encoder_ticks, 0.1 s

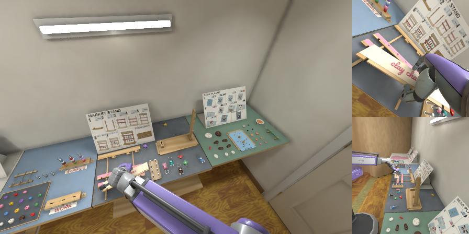R joints -59 78 33 -28 -54 46, 415 474 73, -2 -8 -100, 92 40 -5, 22, tips 17 19 107, 16 79 105, 7 32 70, -8 29 64, -17 30 57. Torso joints 689. Base. Camera 63 175 877, 74 2 -67, 2 -100 0
1375,2936,33,1728,1437,2573,22,17,19,107,16,79,105,7,32,70,-8,29,64,-17,30,57,689,0,0,2048

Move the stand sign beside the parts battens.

1318,2902,29,1680,1453,2704,7,17,32,102,18,64,100,7,32,71,-8,29,63,-16,31,58,689,0,0,2048
